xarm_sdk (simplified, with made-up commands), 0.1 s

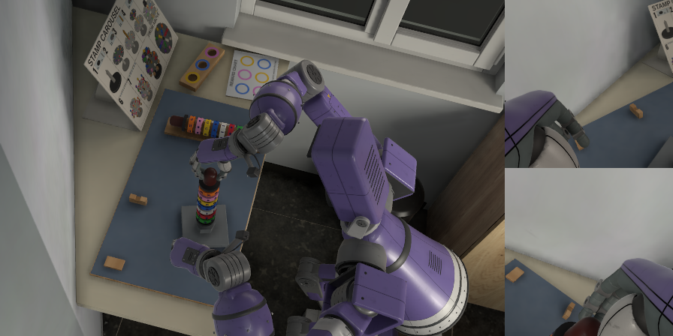R 510 -1 301, -1 0 -100, 100 2 -1, 26, tips 15 27 124, 23 68 125, 6 68 125, -10 41 58. L 499 186 246, -5 -34 -94, -99 14 0, 38, tips 15 -11 124, 15 -83 125, 6 -44 74, -10 -40 66. Base. Camera 390 740 1539, 2 -54 -84, -97 -21 12
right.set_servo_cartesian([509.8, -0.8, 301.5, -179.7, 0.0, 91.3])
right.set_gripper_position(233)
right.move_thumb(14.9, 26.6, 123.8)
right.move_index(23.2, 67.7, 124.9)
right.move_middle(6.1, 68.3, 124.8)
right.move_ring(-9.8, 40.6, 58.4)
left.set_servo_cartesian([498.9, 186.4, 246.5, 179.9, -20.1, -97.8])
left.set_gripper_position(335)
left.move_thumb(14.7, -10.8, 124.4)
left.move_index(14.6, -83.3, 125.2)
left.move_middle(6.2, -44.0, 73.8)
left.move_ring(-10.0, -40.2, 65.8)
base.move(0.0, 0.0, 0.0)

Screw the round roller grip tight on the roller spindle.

right.set_servo_cartesian([510.0, 0.0, 302.4, -179.7, 0.0, 66.9])
right.set_gripper_position(104)
right.move_thumb(15.4, 34.6, 121.8)
right.move_index(23.2, 64.2, 123.9)
right.move_middle(6.1, 64.3, 123.3)
right.move_ring(-9.8, 40.5, 58.2)
left.set_servo_cartesian([499.0, 186.3, 247.0, 180.0, -20.1, -97.9])
left.set_gripper_position(332)
left.move_thumb(15.2, -11.4, 124.4)
left.move_index(14.6, -83.2, 125.2)
left.move_middle(6.2, -43.7, 73.4)
left.move_ring(-10.0, -40.2, 65.9)
base.move(-0.2, 0.2, 0.0)
